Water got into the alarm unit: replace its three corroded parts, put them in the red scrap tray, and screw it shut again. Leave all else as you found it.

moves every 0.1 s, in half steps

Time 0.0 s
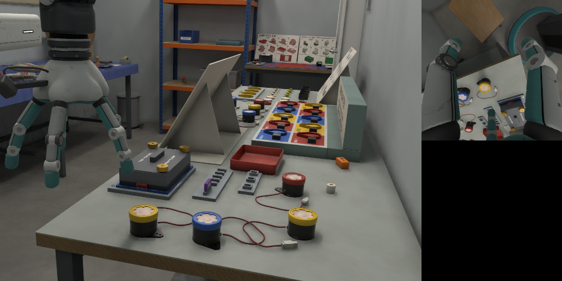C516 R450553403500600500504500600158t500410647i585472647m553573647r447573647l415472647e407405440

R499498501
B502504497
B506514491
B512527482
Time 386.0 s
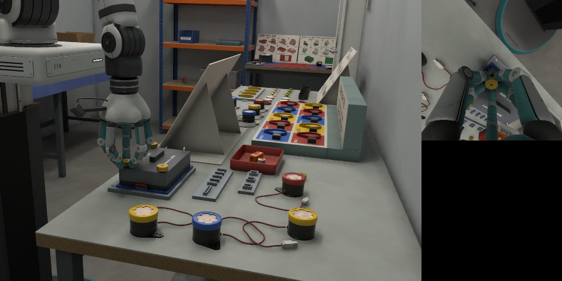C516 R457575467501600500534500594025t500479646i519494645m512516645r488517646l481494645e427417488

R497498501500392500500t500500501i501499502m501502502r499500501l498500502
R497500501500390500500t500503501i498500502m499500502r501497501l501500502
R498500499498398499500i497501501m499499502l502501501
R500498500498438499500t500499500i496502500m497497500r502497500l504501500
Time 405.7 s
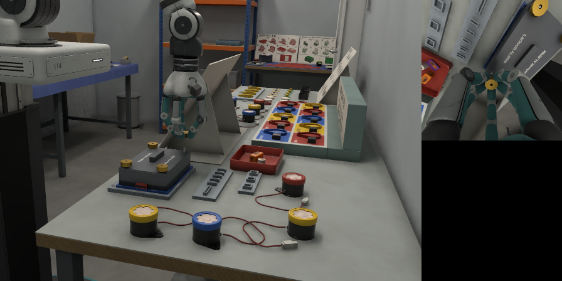C516 R487568497500600500421500561020t500481646i517494646m510514646r490514646l483494646e435417507

R498530499
R498522499
R497512498
R498504499
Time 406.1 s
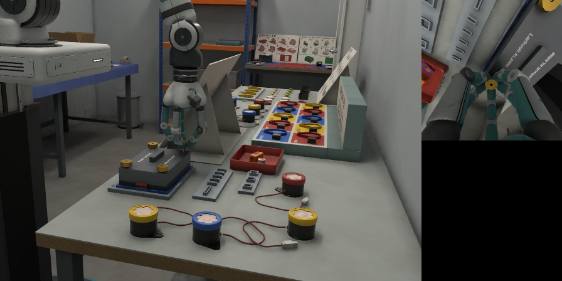C516 R487573497500600500421500561020t500481646i517494646m510514646r490514646l483494646e440420506

R501500498
hold
R497500501
R496500502
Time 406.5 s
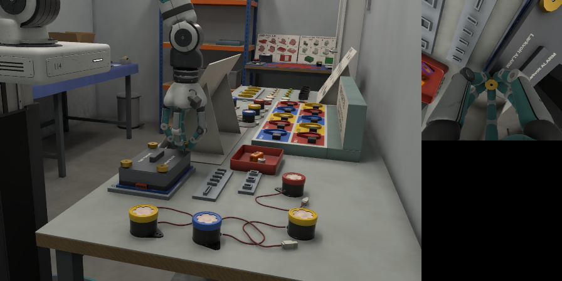C516 R487573497500600500421500561020t500481646i517495646m510514646r490514646l483494646e440420506

R494500501
R494498498
R495498497
R496498495i491502495
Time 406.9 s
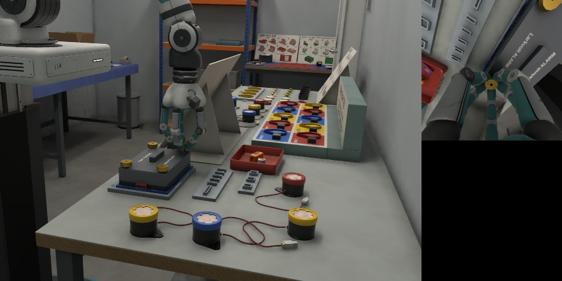C516 R486573497500600500421500561020t500481646i517494646m510514646r490514646l483494646e440420506

R499500494
R502500497
hold
R500500500
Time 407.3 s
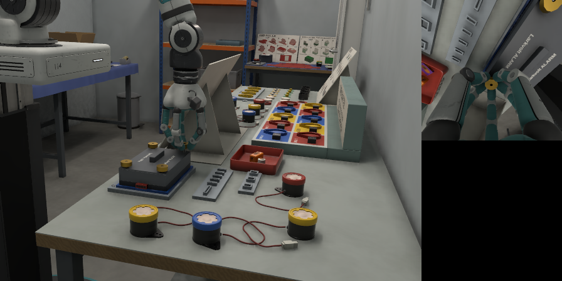C516 R487574497500600500421500561020t500481646i517494646m510514646r489514646l483494646e440421506

R497500501
hold
hold
R497506501
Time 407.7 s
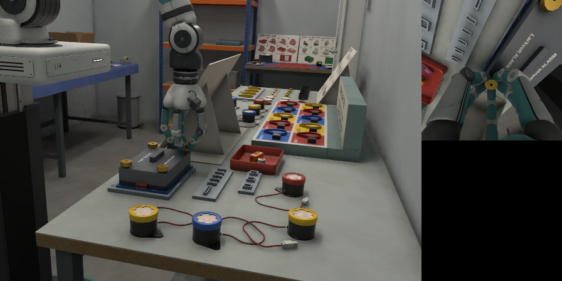C516 R487574497500600500421500561020t500481646i517494646m510514646r489514646l483494646e440421506

R498510499500502500500
R498508499500504500500
R498500499501514498500
R497500498501548498500t500508496i490503495m494491494r505494496l511501495
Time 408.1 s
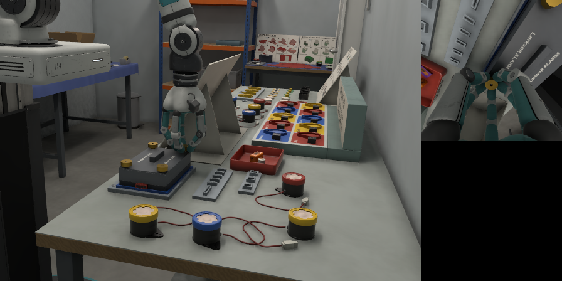C516 R487575497500600500424500565020t500481646i517494646m511514646r490514646l483494646e442421505

R497500498500582500500t500509495i489504494m493490493r506492495l512502494
R498500499500600500500t500508496i491504495m494491494r505494496l511501495
R498500499500604500500t500509495i489504494m493490493r506492495l512501493
R497498498500604500500i488505493m492489493r506491495l514502493
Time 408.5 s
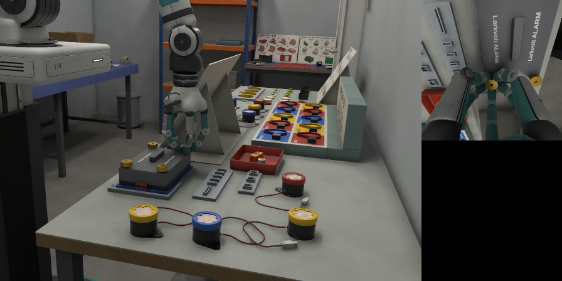C516 R487575497500600500481500598020t500482645i517494646m511514646r490514646l483494646e442422505

R497498498500604500500
R497498498500604500500
R496498499500604500500r507491494
R496498499501604498500
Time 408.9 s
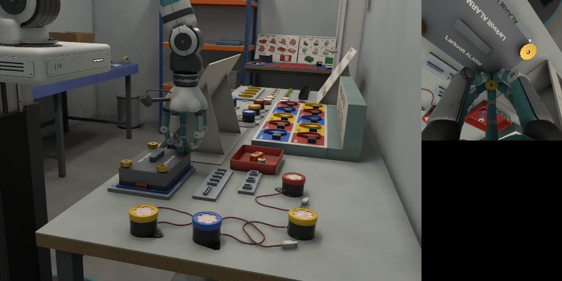C516 R487575497500600500554500584020t500482645i517495645m510514646r490514646l483494646e442422505

R497498498501604498500
R498498499500604500500
R498498499500604500500
R498498499500604500500
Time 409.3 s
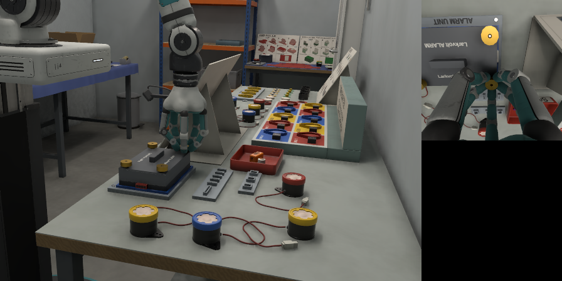C516 R487575497500600500597500524020t500482645i517495645m511514646r490514646l483494646e442421505

R497498498500604500500
R498498499500604500500
R498498499501598498500t500507496i491503495m494491494r505493496l510501495
R498498499501564498500t500502499i497501499m498497499r502498499l504500499
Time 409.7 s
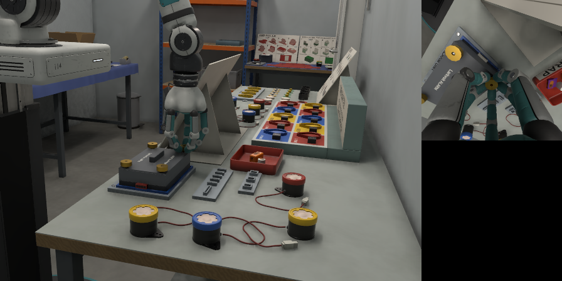C516 R487575497500600500587500451020t500482645i517495645m511514646r490514646l483494646e442422505

R498498499500528500500t500499500i501500500m500501500r500501500l499500500
R497498501500508500500
Rm500501500r499501500
Rt500499500i501500500m501501500l500499500
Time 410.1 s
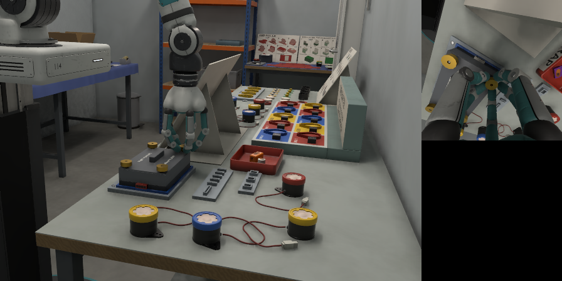C516 R487575497500600500580500440023t500480645i518494646m511516646r489516646l481495646e441421505

Rl499499500
R498498499500494500500m501501499r499500499
R498498499500458500500l499499499
R498498499500418500500
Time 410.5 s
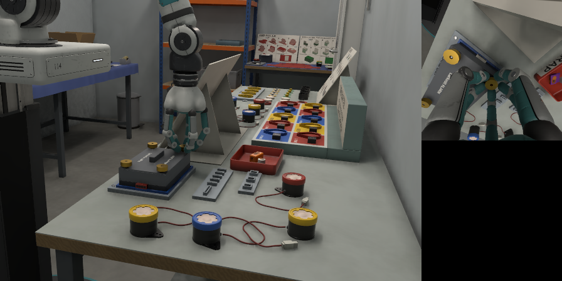C516 R487575497500600500591500458025t500479645i519494646m512517646r488516645l480494646e441421506

R497498498500398500500
R497498498500394500500
R498498499500394500500t500499500i502499500m501501501r499502501l499500501
R498498499500394500500
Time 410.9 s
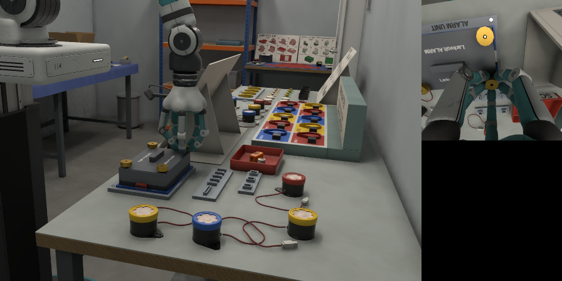C516 R487575497500600500594500534027t500479645i520493646m513517646r487517646l479493646e441421505

R498500499500394500500t500498501m501501501l499500501
R498500499500394500500i502500501
R499498497500394500500m501501500l499499500
R497496498500394500500r499501500
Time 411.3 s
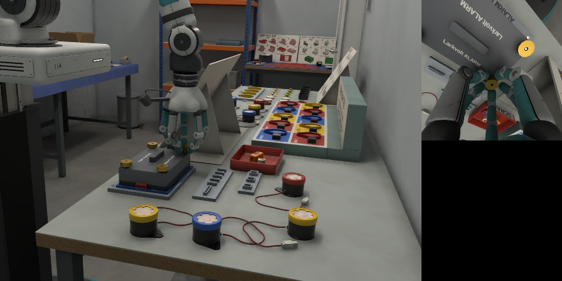C516 R487575497500600500543500590029t500477646i522493647m514518646r487518646l478493646e442422505

R497498498500394500500
R498498499500394500500
R498498499498394499500t500499500
R498498499498394499500t500501500i498500500m499499500r500499500l501501500
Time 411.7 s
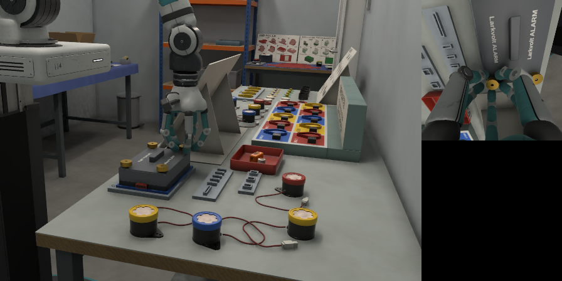C516 R487575497500600500467500594031t500477646i522493647m514519646r486519646l478492646e441421505

R497498498500394500500t500505500i495501500m497497500r502497500l504502500
R498498499500402500500
R498498499500442500500t500505500i495501499m497496500r503497500l504501500
R498498499500490500500r503497500l504501500
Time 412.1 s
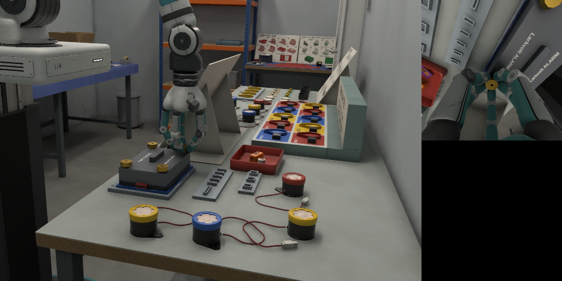C516 R487575497500600500423500564023t500482647i518494647m511516647r488516647l481494647e441421505

R498500499500542500500t500503498i494502497m497495497r503496497l505502497
R498500499500582500500t500507496i489504494m494491494r506492494l510503494
R498498499500602500500t500510494i485506491m491488491r508488492l514504492
R498498499500604500500t500509495r507489493l513504493
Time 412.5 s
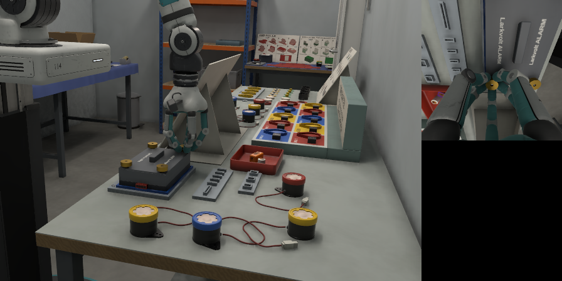C516 R487575497500600500471500596020t500483646i516494646m511515646r490515645l483495646e442422505

R498498499501604498500i487506492l512504493
R498496499501604498500r506489493
R498496499500604500500
R498498499500604500500
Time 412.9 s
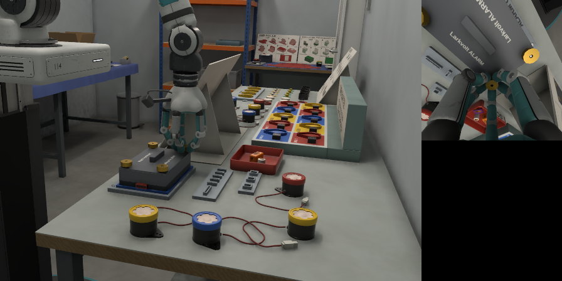C516 R487575497500600500545500589020t500483646i516494646m511515646r489515645l483495646e442422505

R498498499500604500500
R498496499500604500500
R498496499500604500500
R498496499501604498500
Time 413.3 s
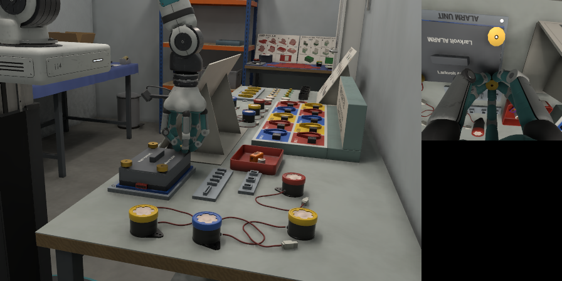C516 R487575497499600500594501533020t500483646i516494646m511515646r489515645l483495645e442422505

R498496499499604497500
R498496499500604500500
R498498499500604500500i488507492
R498498496501598498500t500506497i491506495m494492495r504491495l509503495
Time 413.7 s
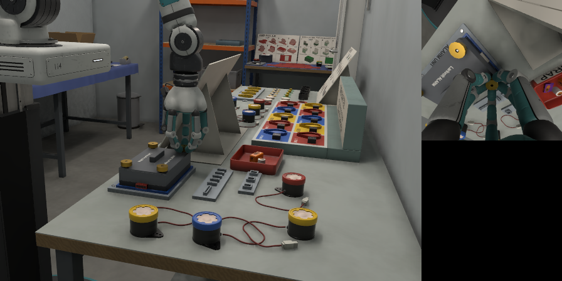C516 R487575497500600500591500459020t500483646i516494646m511515646r489515645l483494645e442422505

R498496496501564498500t500502499i497502499m498497499r501497499l503501499
R498496496500528500500t500499500i500499500m500501500r500501500l499500500
R497498498500508500500
R498498499i500500499m500501499r499501499
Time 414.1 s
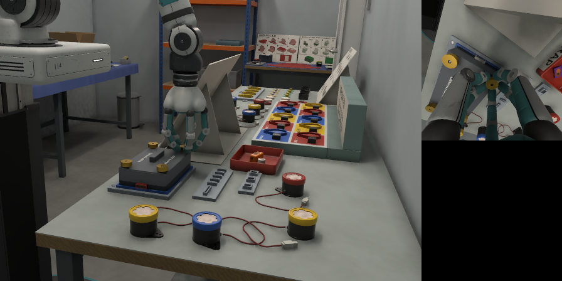C516 R487575497500600500580500440023t500481646i518492647m512516646r489516646l482494646e441421505

Rt500500499i500501499l499500499
Rt500498499i502500499m501502499r498502500l497499499
R497498498500492500500m501502500l497499500
R497498498500456500500t500498500r500501501l499500501
R497498498500418500500t500499500r501499500
